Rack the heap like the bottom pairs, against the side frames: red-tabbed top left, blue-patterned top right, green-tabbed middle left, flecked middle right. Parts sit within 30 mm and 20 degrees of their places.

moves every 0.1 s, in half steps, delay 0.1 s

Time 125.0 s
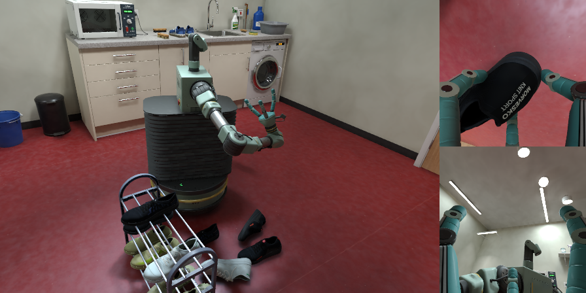C529 R556614578456411513512508599142t500418647i571541646m429541647e524654532 L531770786525595479427532560074t500552646i543475646m472483646e481653800

Lt501473495 B490497441
Lt501473495 B489497436
L498494499t501473495i451529475 B489497433
R498498499 Lt501473495 B489497429
Lt501473495 B488497426
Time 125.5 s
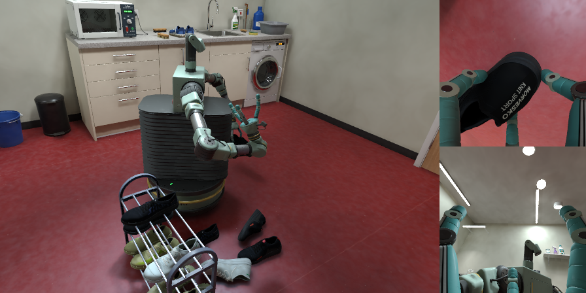C529 R530614557459411522534508594142t500418647i571541646m429541647e490654519 L552770765520595474442532575074t500552646i543475646m472483646e506653790

Lt501473495m535505483 B487496422
Lt501473495 B486496419
Lt501473495 B486496417
Lt501473495 B486496415
Lt501473495 B486496413
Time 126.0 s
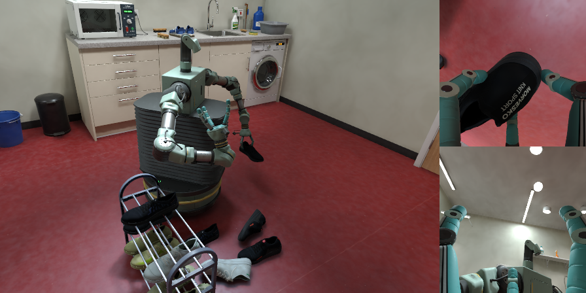C529 R492614540467411533559508581142t500418647i571541646m429541647e443654515 L572770733511595470465532588074t500552646i543475646m472483646e535653770

Lt501473495 B486496412
Lt501473495 B485496411
Lt501473495 B485496411
Lt501473495 B485496410
Lt501473495 B485496410
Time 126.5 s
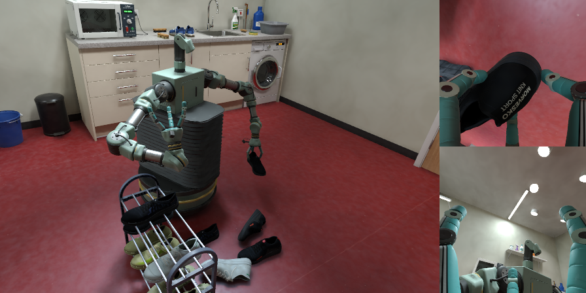C529 R446614533479411541581508558142t500418647i571541646m429541647e391654526 L582770692501595468495532594074t500552646i543475646m472483646e559653739

Lt501473495i451528475 B485496411
Lt501473495 B486496412
Lt501473495 B486496413
Lt501473495 B486496415
Lt501473495 B486496417
